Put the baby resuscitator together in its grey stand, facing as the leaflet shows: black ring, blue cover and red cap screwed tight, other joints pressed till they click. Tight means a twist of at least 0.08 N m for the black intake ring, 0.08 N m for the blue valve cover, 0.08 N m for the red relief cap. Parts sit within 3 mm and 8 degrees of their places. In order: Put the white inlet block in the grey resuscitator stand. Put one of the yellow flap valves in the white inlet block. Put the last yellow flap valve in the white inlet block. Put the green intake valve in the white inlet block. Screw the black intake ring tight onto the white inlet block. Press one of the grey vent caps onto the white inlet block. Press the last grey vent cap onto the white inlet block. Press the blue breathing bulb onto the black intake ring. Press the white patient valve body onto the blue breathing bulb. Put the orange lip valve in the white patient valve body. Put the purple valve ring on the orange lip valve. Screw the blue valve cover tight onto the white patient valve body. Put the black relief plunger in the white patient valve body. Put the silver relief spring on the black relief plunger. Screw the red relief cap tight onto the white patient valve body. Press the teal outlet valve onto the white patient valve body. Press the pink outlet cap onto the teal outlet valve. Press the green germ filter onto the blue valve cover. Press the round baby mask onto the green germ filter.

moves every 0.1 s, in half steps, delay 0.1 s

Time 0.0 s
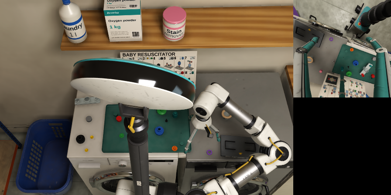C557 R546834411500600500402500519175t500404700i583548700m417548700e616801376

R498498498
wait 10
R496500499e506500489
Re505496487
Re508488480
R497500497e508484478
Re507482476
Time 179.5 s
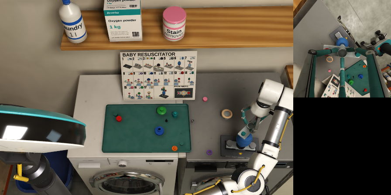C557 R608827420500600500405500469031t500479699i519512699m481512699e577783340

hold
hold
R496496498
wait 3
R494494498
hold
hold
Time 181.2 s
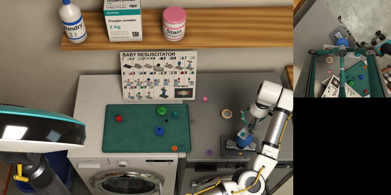C557 R608829420500600500405500469031t500479699i519512699m481512699e577784340

R498516496500486502500
R500522496500486502500
R498524496
R498520496
R496514496500502500500
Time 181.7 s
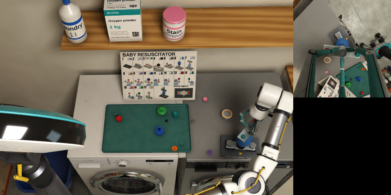C557 R608833420499600500408499462031t500479699i519512699m481512699e577785339

R498508498500516500500
R496502498500534500500e500496502
R496500498500546500500
R496498498500550500500
R496498496500550500500
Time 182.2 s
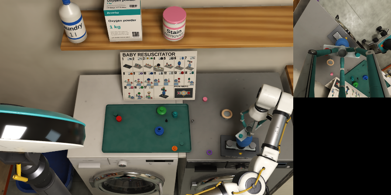C557 R608835420499600500402499481031t500479699i519512699m481512699e578785338

R496498496502550500500
R496498494500550500500
R497498492500550500500
R498498496500550500500
R500498498500550500500
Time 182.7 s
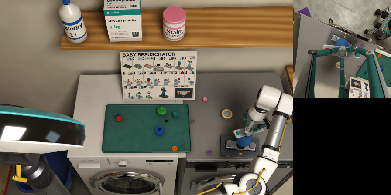C557 R608836419499600500402499520031t500479699i519512699m481512699e578786337

R498498498500550500500
R496498498500548500500
R494498498500532500500
R496496498500516500500
hold
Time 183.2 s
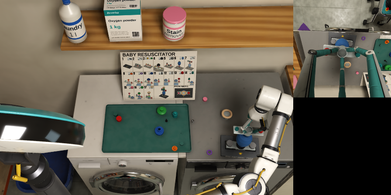C557 R608836419499600501414499551031t500479699i519512699m481512699e578786337

hold
hold
R496504498t500518495i475483489
R496510498
R498514496
R498514496
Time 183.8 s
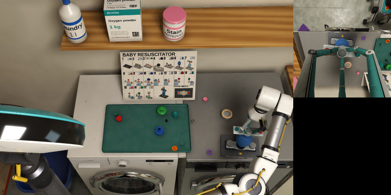C557 R608837420499600501415499552031t500478699i519511699m481511699e578786337

R498514496
R496514496
hold
hold
hold
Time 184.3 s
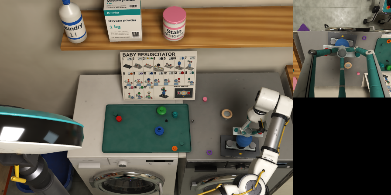C557 R608839420500600501414499552031t500478699i519511699m481511699e578787337

R498504498
R498500498
R498496496
R498492496500500500500
hold
R498492496
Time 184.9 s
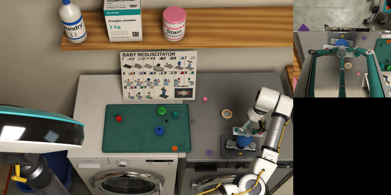C557 R608839420500600500414499552031t500478699i519511699m481511699e578787337

hold
hold
R496496496
R496498496t500514496i480489493m519488493
Rt500505499i493496498m507496498
Rt500499500i501500500m499500500
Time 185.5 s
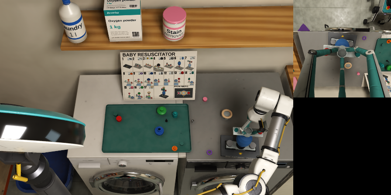C557 R608839419500600501414499552031t500478699i519511699m481511699e578787337

Rt500499500i501500500m499501500
Rt500498500i502500500m499501500
Rt500498500i502501500m499501500
Rt500494500i505502500m495503500
Rt500493500i505503500m494503500
hold
R498498498i502502500
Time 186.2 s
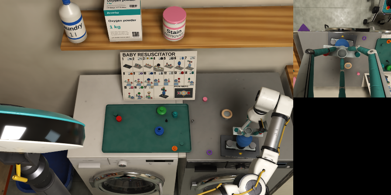C557 R608839419500600500415499552048t500470699i526515699m473516700e578787337

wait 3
Rt500499501
Ri501501501
R498500498
Rt500499500
hold
hold
R498478496i500499500
R496454496t500502500i498498500m503498500
R481428493500490500500t500509500i492495500m507496500
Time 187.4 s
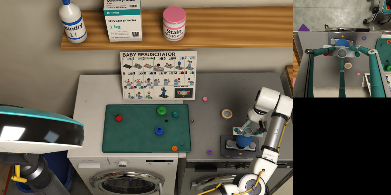C557 R608838419500600500415499552051t500468700i528516700m472516700e578787337

R463424487500478500500t500512500i489494500m511494500
R432458477500456500500t500503500i498500500m501499500
R410502468500440498500t500509498i489494497m511493497
R387542460500424500500t500503500i497498500m502499500
R375560457500416500500t500504500i497498500m503498500
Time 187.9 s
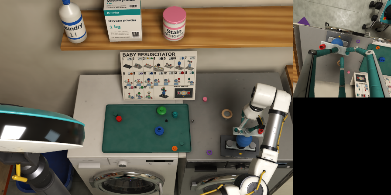C557 R598828416500600501405500531030t500479699i518511699m481511699e579785334

R365568462500410502500t500503499i496498499m504498499
R361570468500408502500t500512496i485491494m516491494
R358572480498406502500t500501500i498499500m501499500
R359574492498404502500t500495502i506504503m494503503
R360574508498404502500
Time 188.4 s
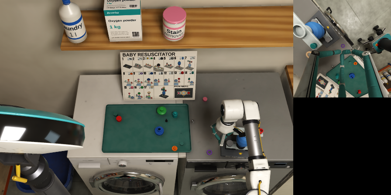C557 R570843409501600501407501465003t500490697i506503696m494503696e581789323

R363574520500406502500e493514549
R364572530500408502500m499501500e487512569
R366570538500410502500i501500500
R373568541500414502500
R386570538500422502500
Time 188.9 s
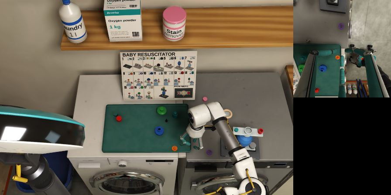C557 R540860414500600500454500411022t500483699i515509700m485509699e578792335

R414572528500442502500
R443574516500462502500
R471562508502480500500
R486546501
R494524498
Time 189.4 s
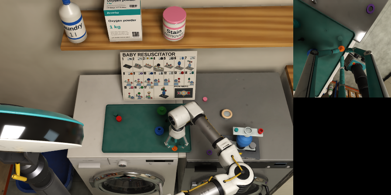C557 R522877421500600499495499400022t500483699i515509700m485509699e573797349

R498510498
hold
hold
hold
R498510498
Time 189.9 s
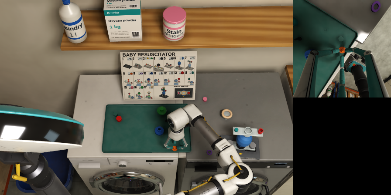C557 R522880421500600500496500400022t500483699i515509700m485509699e573799349

R498522500
R498528500
R498526498
hold
R498506498
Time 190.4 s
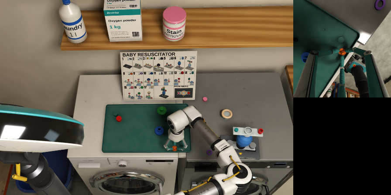C557 R522885421500600500496500400022t500483699i515509700m485509699e573800350

hold
R498498498t500502500i497498500m502499500
Rt500504500i495497500m504498500
Rt500504500m504498500
Rt500504500i495497500m504498500
